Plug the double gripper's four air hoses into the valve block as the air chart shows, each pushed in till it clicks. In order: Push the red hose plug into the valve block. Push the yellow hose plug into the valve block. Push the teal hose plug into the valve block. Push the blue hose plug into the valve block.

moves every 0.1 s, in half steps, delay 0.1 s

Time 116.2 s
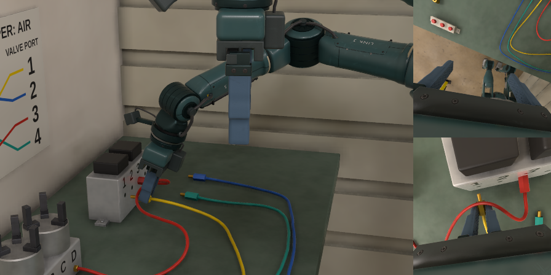C519 R472638559467594509525500597015e553564590 L513557428501600500507500600110e576521391

R550524525497500494500
R563526531495500487500
R571524536496500483500e530498541
R575520536496500481500e534496542
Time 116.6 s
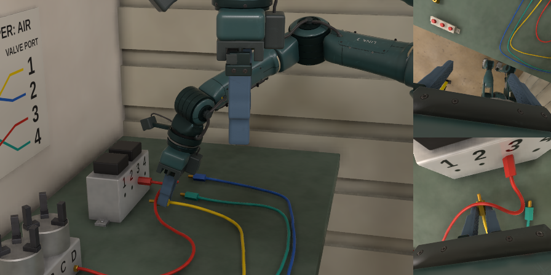C519 R483642564472596507525501597015e557564597 L513557428501600500507500600110e576522391

R575516536496500483500e540496544
R574512538497500486500
R574508538499500490500
R569504535
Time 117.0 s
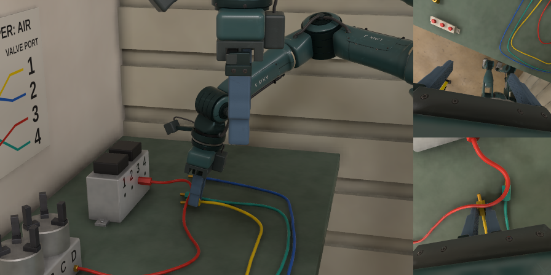C519 R499645572482598504525500597015e566564607 L513557428501600500507500600110e576522391

R551502527
R532502517
R513500507
hold
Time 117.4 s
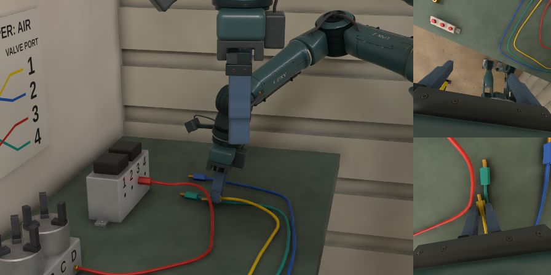C519 R509646577483599504525500597015e574564614 L513557428501600500507500600110e576521391

hold
R500500500
hold
hold
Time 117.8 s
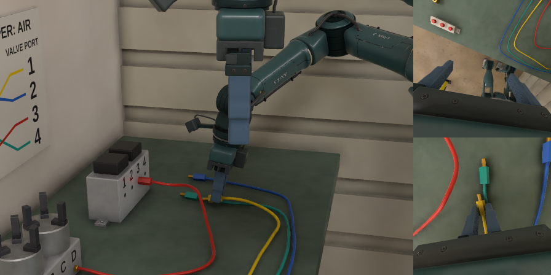C519 R509646577483599504525500597015e575564614 L513557428501600500507500600110e576521391

hold
R502480500
R502460500
R498436498500500504500
R489428491501500506500
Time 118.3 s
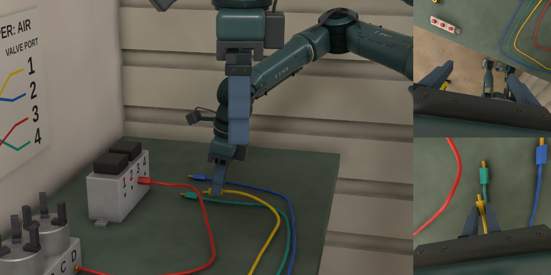C519 R509640577483598504525500597015e576562615 L513557428501600500507500600110e576521391

R462442476503500512500e486472484
R435470463504500517500
R418490457504500519500
R416496457504502521500
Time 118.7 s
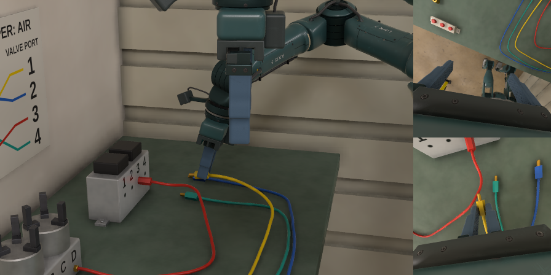C519 R499630571474596506525501597015e573558612 L513557428500600500507500600110e576521391

R414498455504502523500
R416502455502500520500
R422518462503500514500
R428534472501500508500
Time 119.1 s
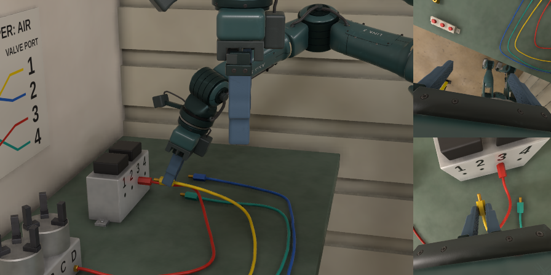C519 R482631562461592509525502597015e562559602 L513557428500600500507500600110e576521391

R447536484
R470528495
R488514501500500502500
hold
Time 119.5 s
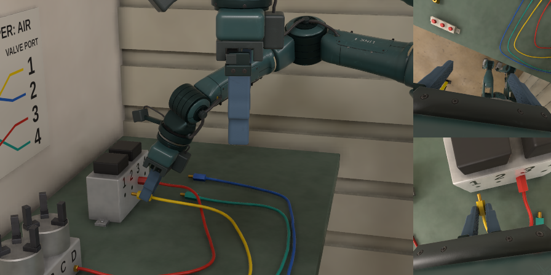C519 R472637559459591509525502597015e555564593 L513557428501600500507500600110e576521391

R500502500
hold
hold
hold
R498500502498500496500
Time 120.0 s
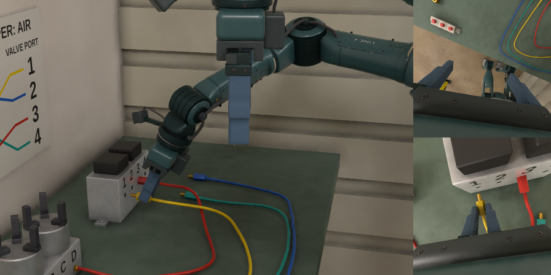C519 R472637559458590509525502597015e555564593 L513557428501600500507500600110e576521391

R494500503497500490500
R491500505497500488500
R492500503497500488500
R490498503
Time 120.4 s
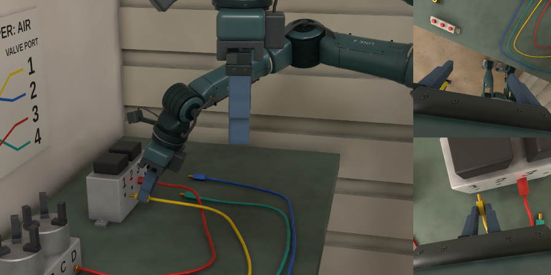C519 R471638560464593508526502597015e554565592 L513557428501600500507500600110e576521391

R487500505
R483500504
R481500504
R477500506
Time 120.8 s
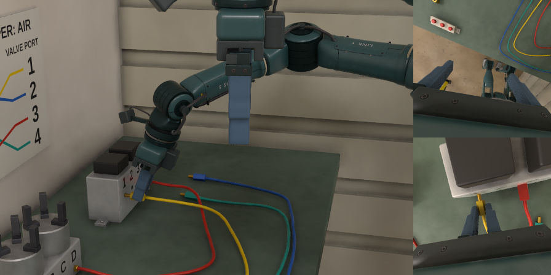C519 R469637561467594507525502597015e552566589 L513557428500600500507500600110e576521391

R473500507
R475500507
R473502507
R475502507
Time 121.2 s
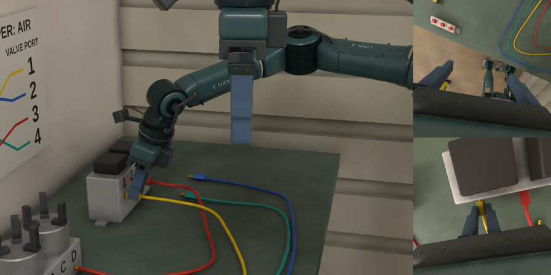C519 R467637561469595507526502597015e550568586 L514557428500600500507500600110e576521391

hold
hold
hold
R488500503
R496500502
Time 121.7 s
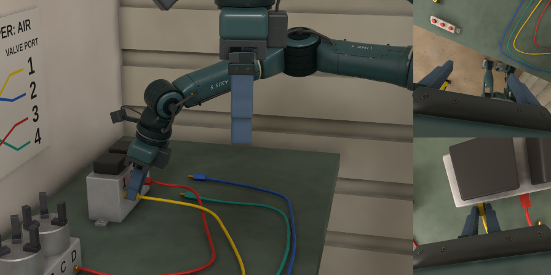C519 R466637562469595507526501597015e550568585 L514557428500600500507500600110e576521391

R500500500e505490509
R504500498e505486507
Re504492504
hold
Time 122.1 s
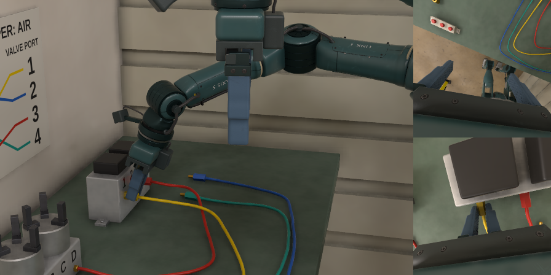C519 R466637561466594507526502597015e551566587 L513557428501600500507500600110e576522391

hold
hold
R500500500500500500500
hold
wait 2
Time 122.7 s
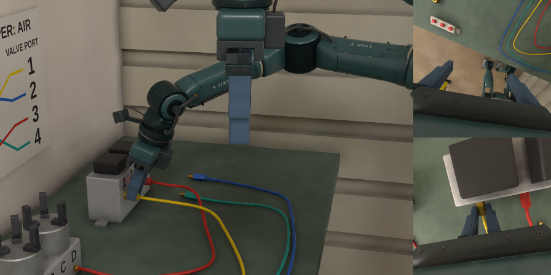C519 R466637561466594507526502597015e551566587 L513557428501600500507500600110e576521391

R502500500500500500513
hold
hold
hold
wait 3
